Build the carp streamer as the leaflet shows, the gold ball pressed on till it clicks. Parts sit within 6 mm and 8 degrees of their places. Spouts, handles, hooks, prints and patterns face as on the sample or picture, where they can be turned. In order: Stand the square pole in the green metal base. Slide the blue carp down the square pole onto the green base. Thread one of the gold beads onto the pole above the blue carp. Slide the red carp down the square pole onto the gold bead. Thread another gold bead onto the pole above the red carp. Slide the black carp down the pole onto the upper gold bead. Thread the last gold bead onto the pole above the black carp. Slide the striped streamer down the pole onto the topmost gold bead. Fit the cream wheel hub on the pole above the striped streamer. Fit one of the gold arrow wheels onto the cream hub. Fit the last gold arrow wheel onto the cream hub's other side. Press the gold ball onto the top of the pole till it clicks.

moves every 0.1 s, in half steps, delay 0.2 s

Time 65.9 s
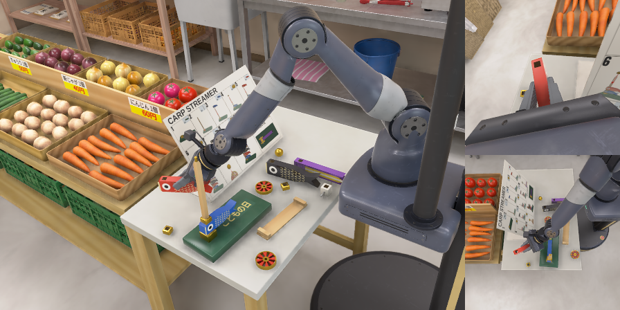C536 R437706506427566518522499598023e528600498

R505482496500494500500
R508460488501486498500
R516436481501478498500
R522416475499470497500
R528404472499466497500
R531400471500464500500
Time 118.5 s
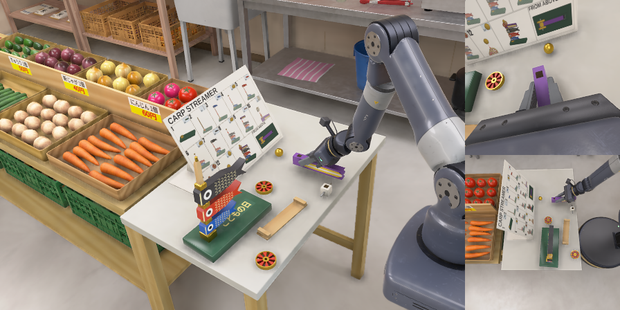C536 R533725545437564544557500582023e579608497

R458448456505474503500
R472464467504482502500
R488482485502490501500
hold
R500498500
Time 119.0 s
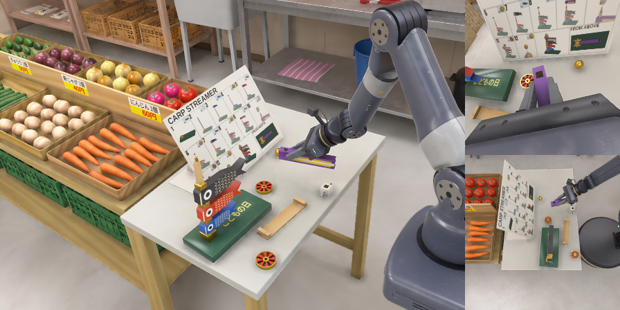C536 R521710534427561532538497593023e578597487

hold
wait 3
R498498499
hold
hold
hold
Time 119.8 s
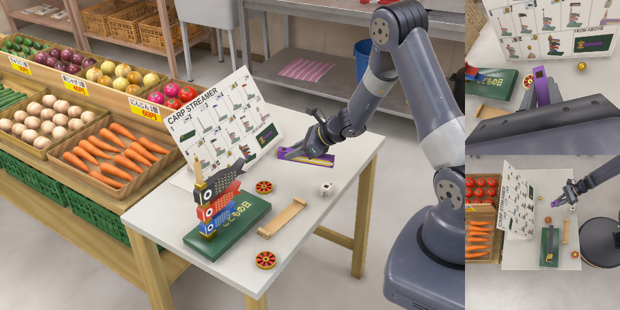C536 R520709533427561531536497593023e578597486

R491486486502494501500
R480472474502486501500
R465452459504478502500
R453438447504470505500
R449432438503464504500
R450430436504462502500
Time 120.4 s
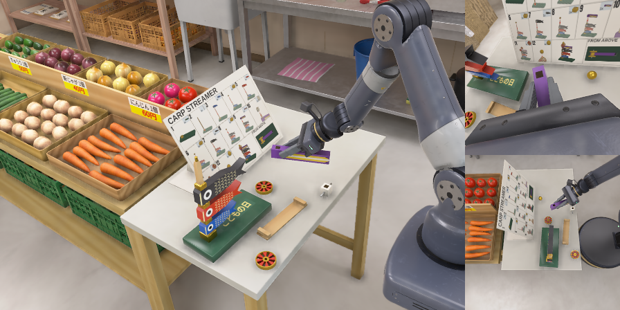C536 R514701526423559523524495597023e578593482

R451430434504462502500
R453432433500464500500
R455434434498464499500
R455438434497462496500
R454442436496462495500
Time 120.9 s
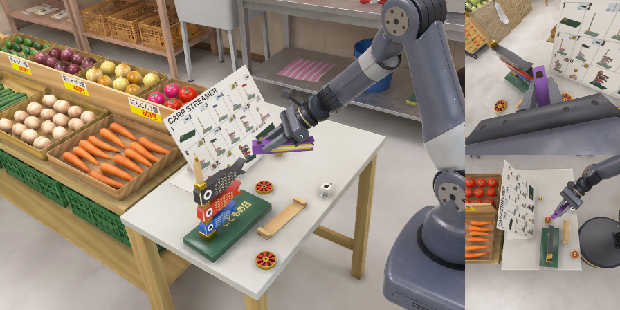C536 R500683508419558496490493599023e578585469

R452444435494464495500
R450446431493464492500
R447448428495462493500
R446452430496464494500
R443452428497464496500
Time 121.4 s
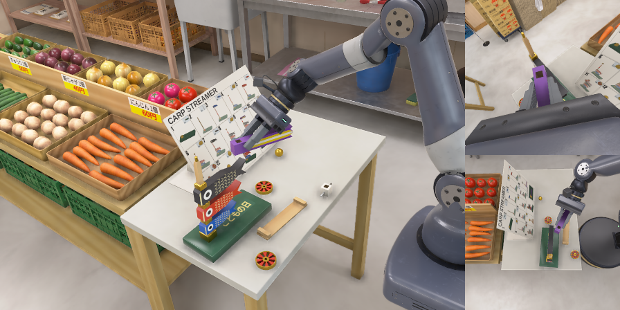C536 R487667490429562466456499590023e576582461

R443452428499464497500
R447458432500468500500
R460470450501476503500
R474480467503484504500
R489488486501492503500
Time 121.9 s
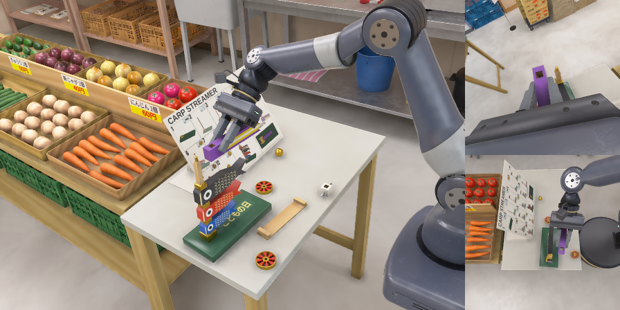C536 R472655471446564446430501571023e566585458

R498494495
hold
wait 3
R504496502
hold
hold
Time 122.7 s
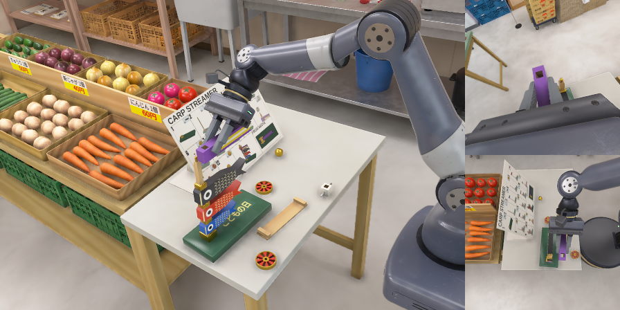C536 R469654468448564443426500567023e564586458

hold
R492500512
R480500521
R472504528
R472504528499500502500
R481510519
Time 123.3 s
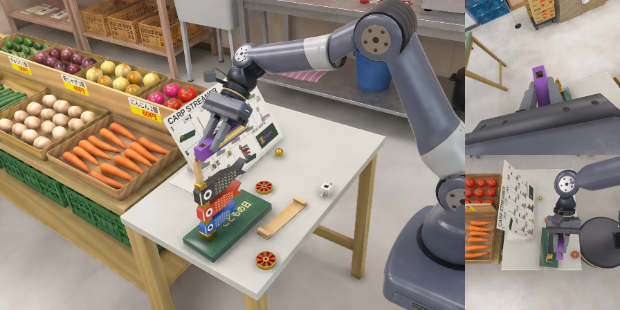C536 R467653470448564443426500567023e562588459

R490514511
R497516505
R502516501
R503516499
R503516499
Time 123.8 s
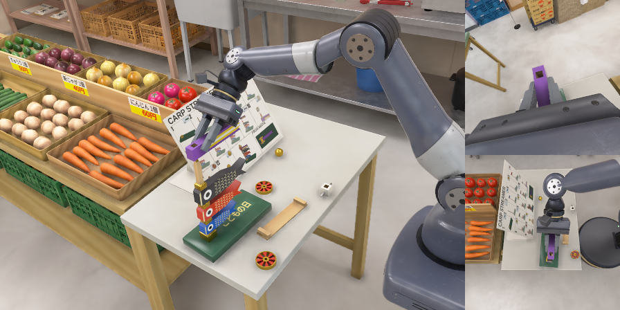C536 R462657475448563443426499567023e557593464

R503516499
R503516499
R503522499
R501530498
R501542498
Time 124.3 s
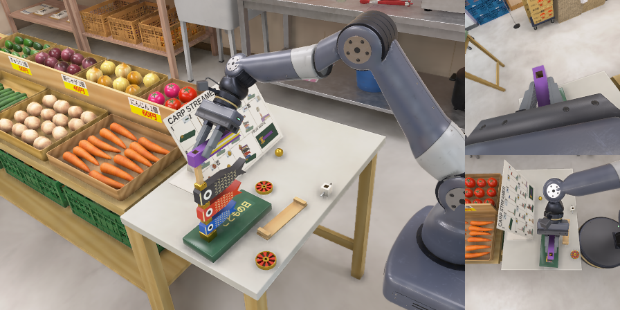C536 R462662475448563443426499567023e556594464

R499552497
R499548497
R501534498503500499500
R503522499
R503512499
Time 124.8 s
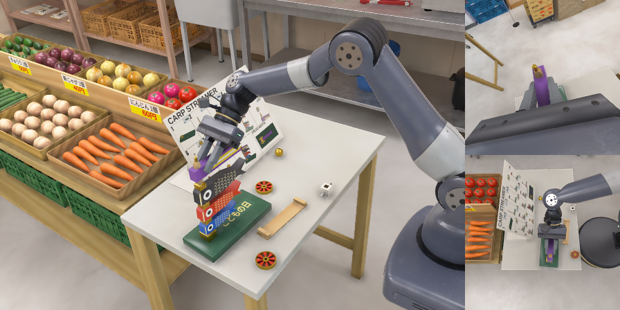C536 R461674475448563443426499567023e552598466

R503506499
hold
hold
R502500501500500500515
hold
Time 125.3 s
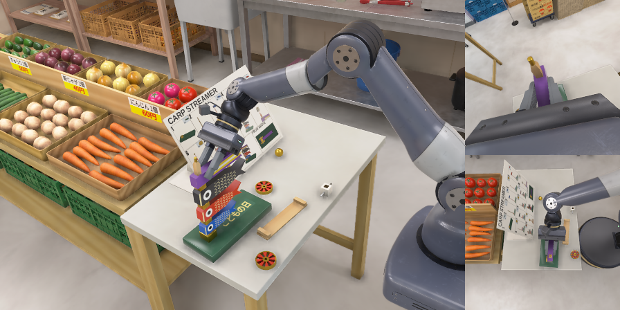C536 R461677475448564443426499567023e551599467

hold
hold
R509490505
R517478515
R527468525500502500510
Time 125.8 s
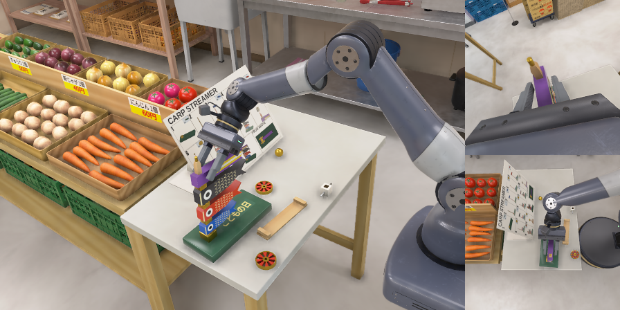C536 R461678475448564443426499567038e551599467

R537460533499504502500
R547460535500512504500
R559466530500524509500
R566476525501532512500
R568488526502536510500
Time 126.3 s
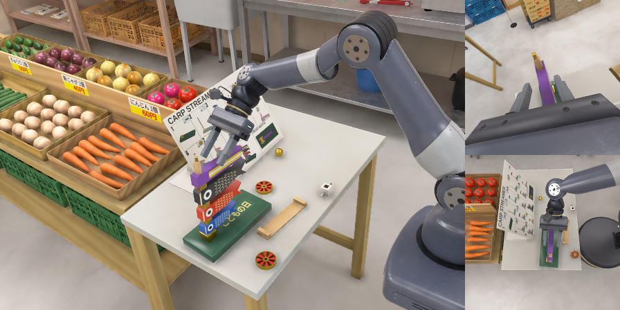C536 R469670482444563446429498570048e559594468

R569498527502536510500
R576508528503536511500
R582518529504538509500
R583528527501536507500
R584538525499536506500
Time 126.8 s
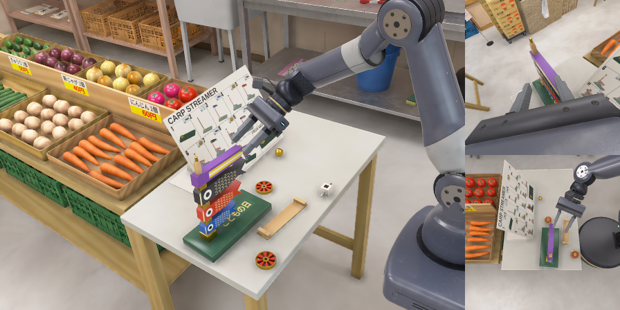C536 R488668490423556469457491590048e576582461

R585548523498538504500
R584556521496538503500
R582562520493536501500
R577566521491536500500
R574568522491538500500
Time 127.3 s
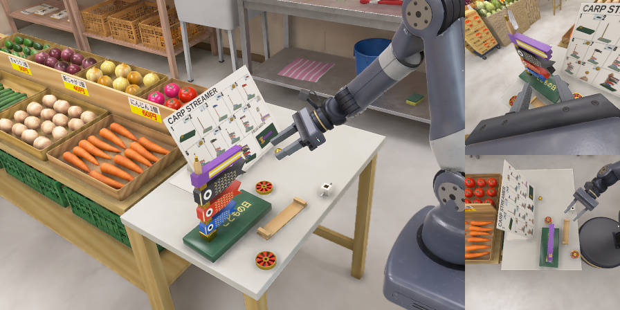C536 R511680496415552498492490599048e585579460

R571570523492538498500
R570570525492536498500
R569570527493536496500
R571570528492538494500
R572568526493536492500
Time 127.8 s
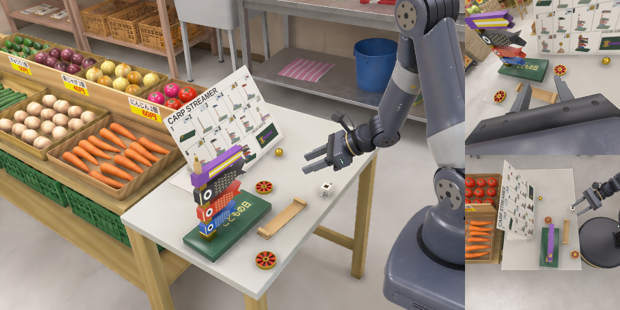C536 R531699503418553523526499597048e586586475

R570564525496534491500
R561554520498530490500
R543536513497520492500
R528520507498512495500
R512508504
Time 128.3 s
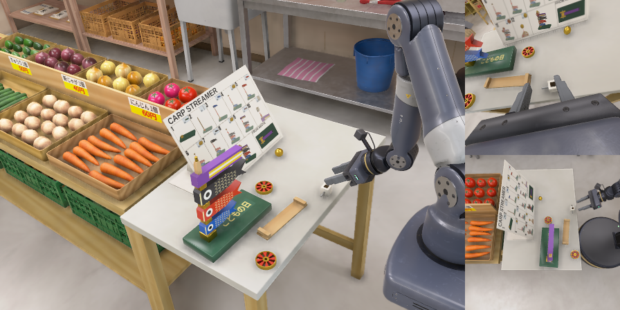C536 R550717510433560544556501583048e588598492

hold
hold
hold
hold
R498498499
hold
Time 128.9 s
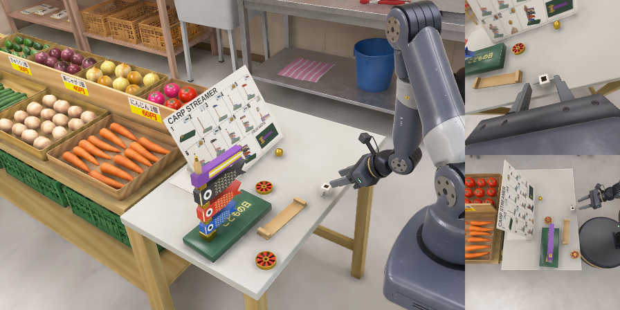C536 R554719511437562547560500580048e588601494

R498500499
hold
hold
hold
R496512503
R490528506
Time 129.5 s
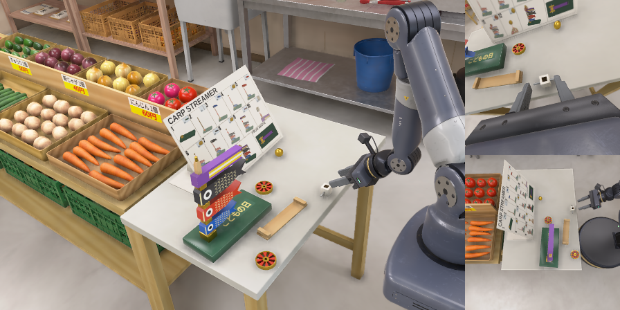C536 R553719511437562547560500580048e588601494

R486538509499500502500
R486540511
R488534510
R490526506
R493520505
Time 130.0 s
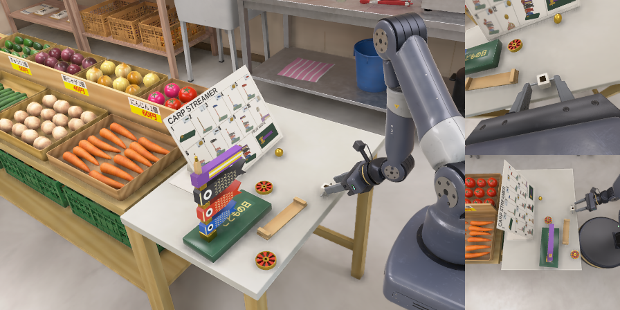C536 R550728514437561547560501580048e584609500

R494516504
R496510503
hold
hold
R501498498500502500460
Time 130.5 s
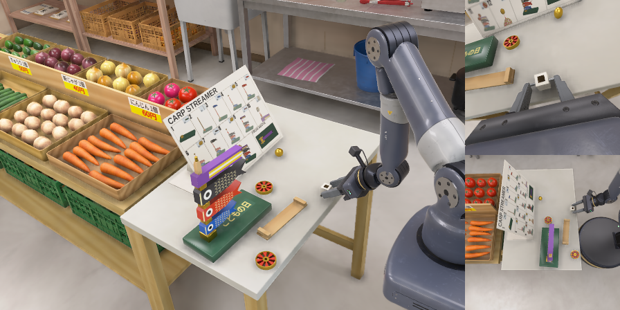C536 R548732515437561547560501580048e581615503

R501498498500502500460
R500498500500500500460
R500498500500500500461
hold
hold
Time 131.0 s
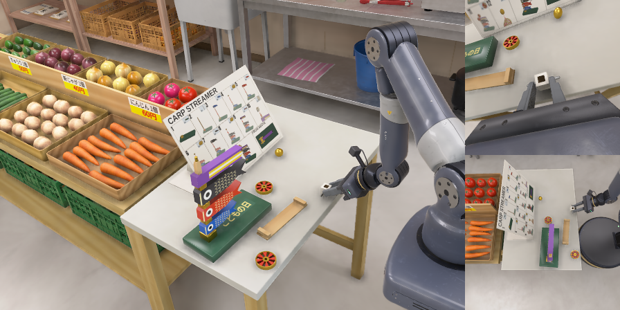C536 R548732515437561547561501580026e580615503

R502496501
R502480501
R497460496502498501500
R478444486501490503500
R454432476500480504500
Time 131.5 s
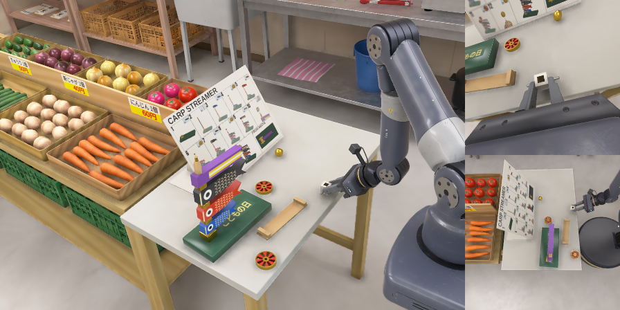C536 R548729515437561548561501580025e581613502

R440432467500472504500
R437436461500468504500
R449450467500472504500
R468468479501482503500
R484484492501490503500
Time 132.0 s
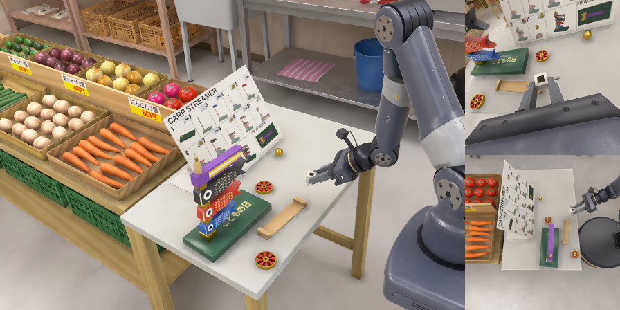C536 R535712507426559533542502591025e580596486

hold
hold
hold
hold
R491488491500494500500
R477476484502486501500
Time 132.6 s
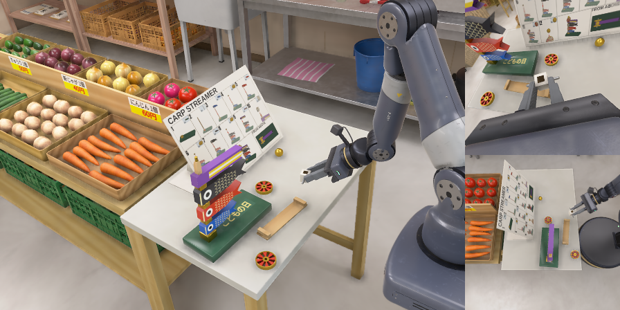C536 R531709505423558528536502593025e580593482

R461462475502478501500
R449450467502470501500
R442444464502466501500
R440444463502464501500
R436442463502462501500
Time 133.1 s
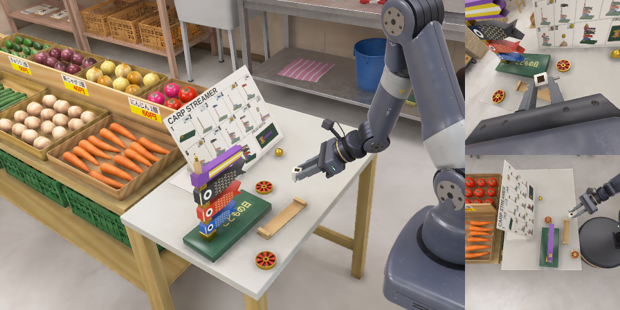C536 R523702500420557516520501598025e580587474

R436444463500462500500
R437444461500462500500
R436442458500462500500
R433440455497462501500
R433442455497462501500
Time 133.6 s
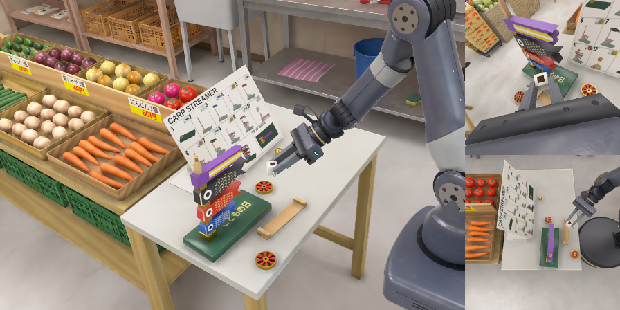C536 R506686490419558488485500599025e580581463

R436442454498464499500
R436440454499464497500
R434438453499462497500
R435440455501464498500
R434440462503466499500
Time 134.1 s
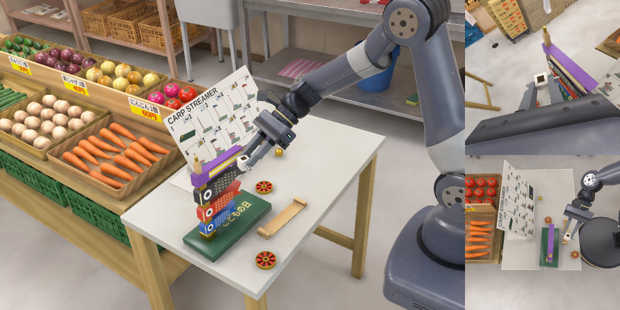C536 R487670477429559460452501588025e575581458

R439442466503470499500
R454456476503476499500
R472470485504486502500
R488484494502494501500
hold
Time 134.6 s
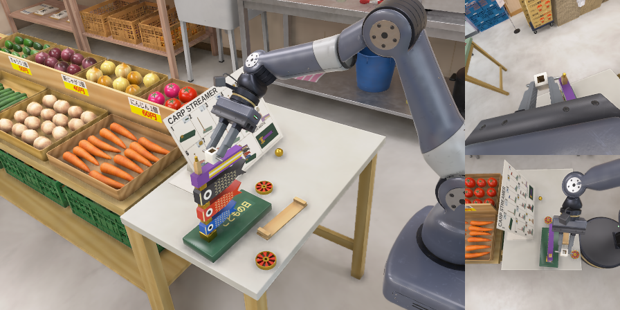C536 R471655467446561443428501569025e565585457

R502498501499500502500
hold
hold
hold
hold
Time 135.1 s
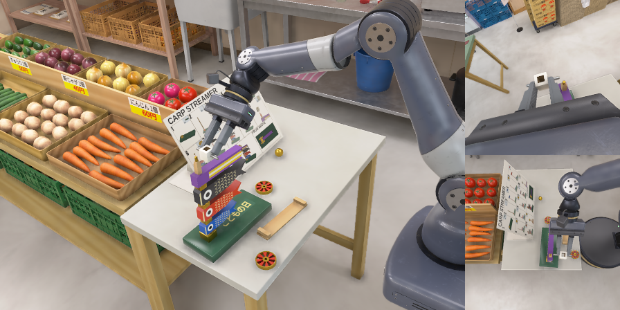C536 R469653466447561442426500567025e564586457

hold
R504498500
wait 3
R490498511
R478500520500498500500
R473502527
R472504528499500502500
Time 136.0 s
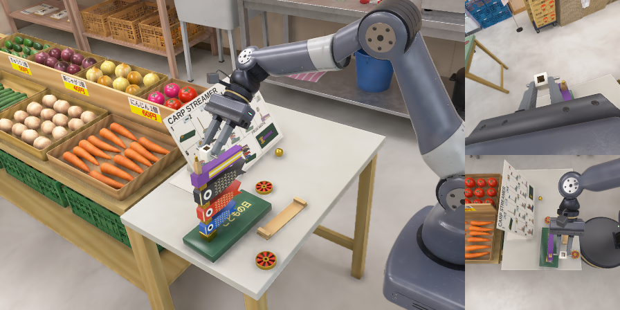C536 R468653467447561442426500567025e563586458

R476508524499500502500
R483512516499498502500
R491514509
R499514502
R503514499
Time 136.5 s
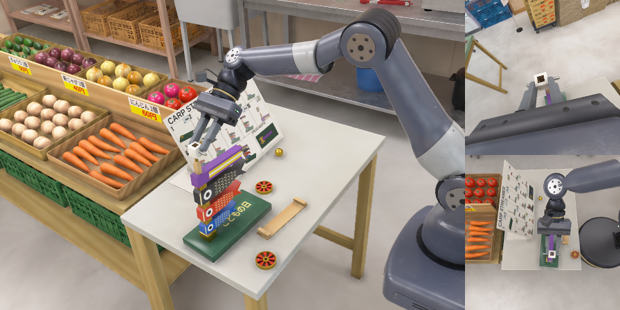C536 R461655473447561440425500566025e557593463

R503516499
R503518499
R503516499
R503518499
R501520498
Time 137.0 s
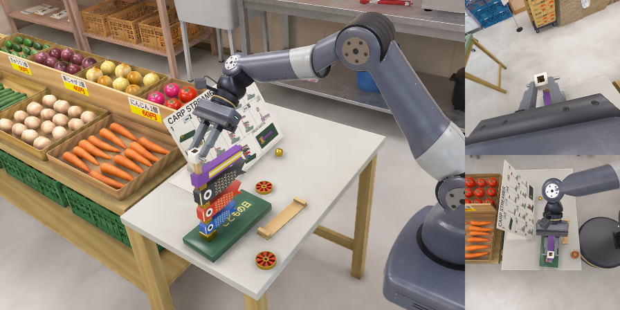C536 R460660474447561440425500566025e555595464

R501526498
R501528498
R501524498
R501516498
hold
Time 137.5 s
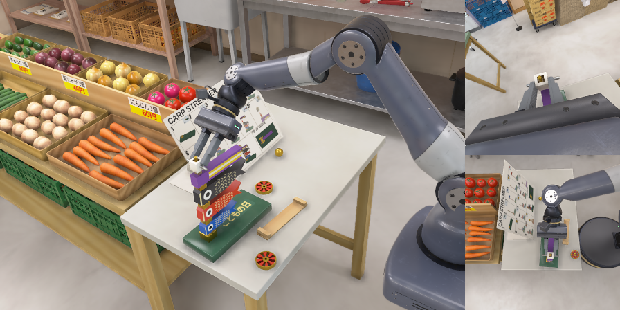C536 R460667474447561440425500566025e553597466

R503500499
R503498499501502498500
hold
hold
hold
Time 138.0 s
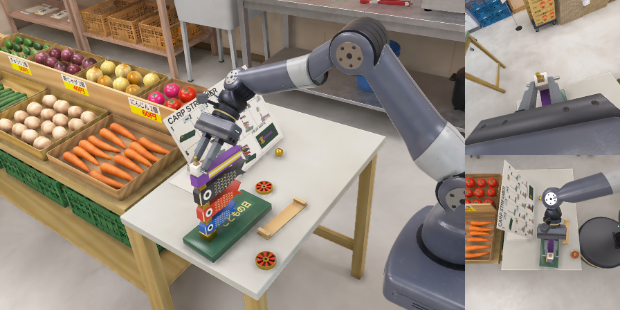C536 R460669473447561441425500566025e553597466

R503500499500500500515
hold
hold
hold
R505494503
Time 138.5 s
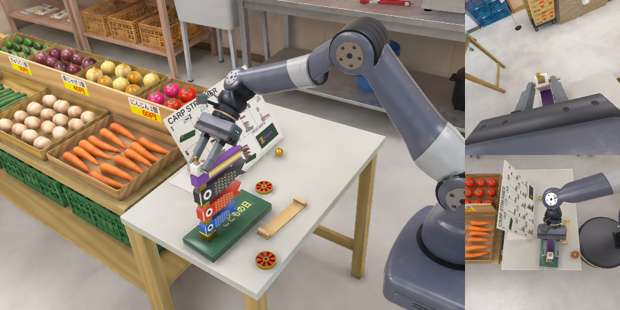C536 R460669473447561441425500566039e553597466

R513484514
R521474524499500502538
R529468535
R529470549502504501500
R521484574503514504500
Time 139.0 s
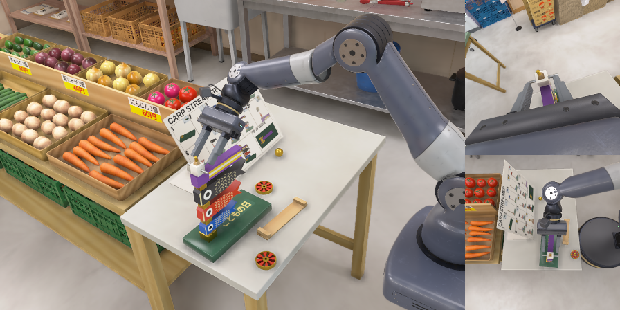C536 R463665477447561441425500567049e554596467

R511500598503524508500
R505512608503528511500
R506522607506528510500
R516534600508528511500
R526546590506528510500
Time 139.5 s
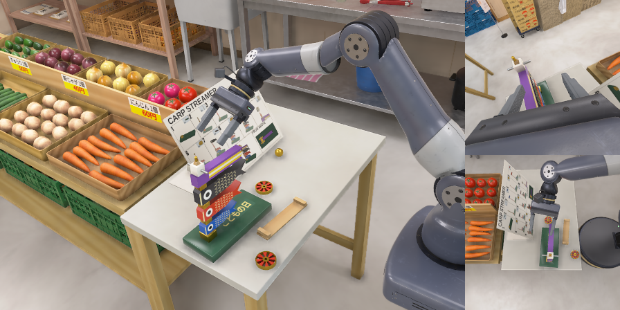C536 R466664501434558453439494579078e559597474

R537562573504526506500
R546576555504524502500
R555582537501522498500
R560584524497518496500
R562586516496516494500
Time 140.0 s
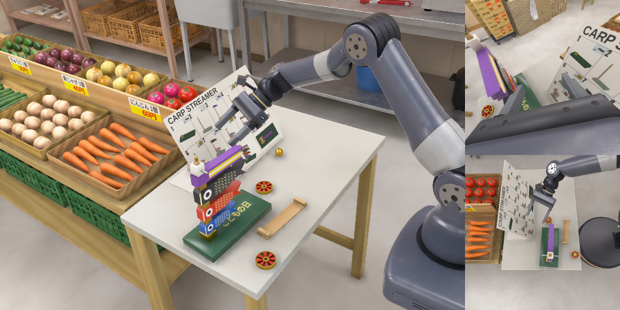C536 R475681522422556473460487591078e563602483

R564586511497516492500
R564584506496516491500
R565584504494516490500
R563580503493514492500
R559572503493512492500
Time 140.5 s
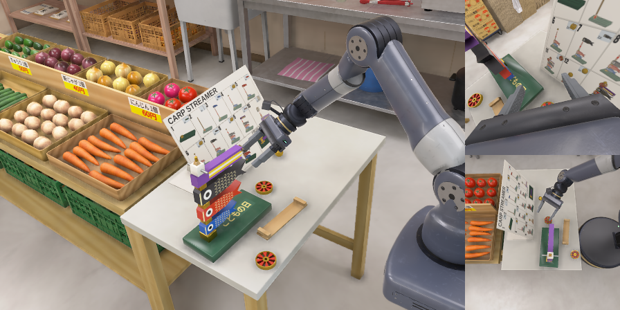C536 R492705526422560483474494596078e567606490

R544554502495510493500
R527532500497506496500
R514516498499504497500
hold
hold
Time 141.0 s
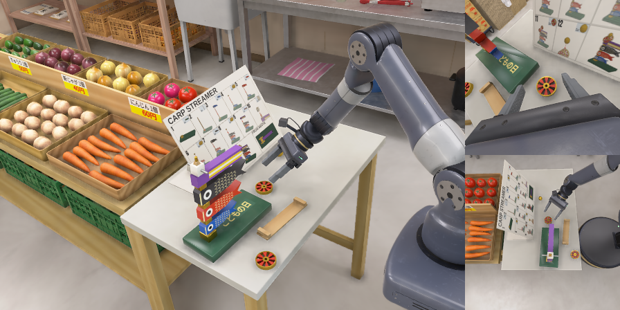C536 R504721527424564487483499599078e569612496

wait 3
R500496500
hold
hold
R499502497
R495514497500498500500
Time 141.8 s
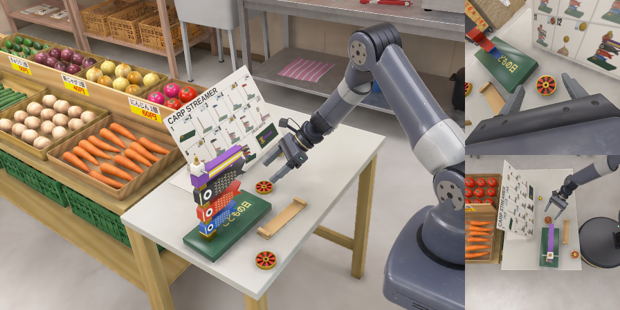C536 R504720527424564488484500599078e569612496

R488526496500496500500
R484536496
R482540495500498500500
R485534494
R489526495
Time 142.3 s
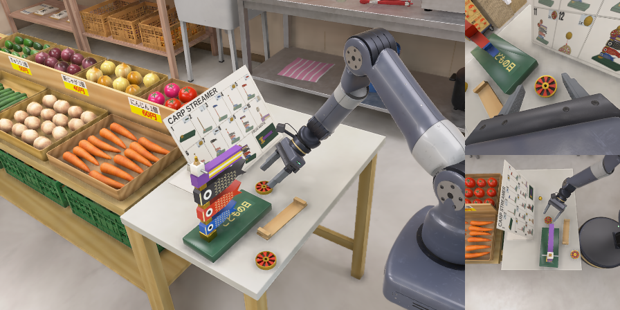C536 R501726527425564486482500598078e567617498

R492518498
R494516499
R496510498
hold
hold
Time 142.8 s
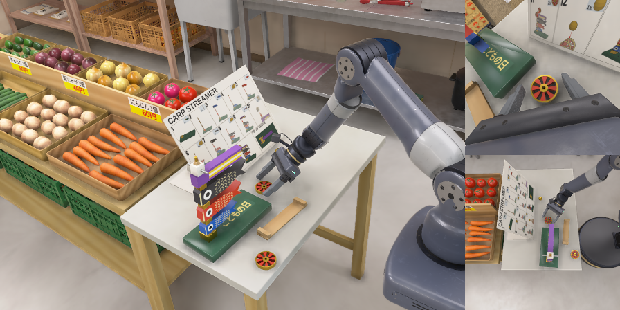C536 R498733526425564486481500598078e563623500

R503496499500500500460
R503498499500500500460
R501498498500500500460
R500498500500500500460
R500498500500500500460
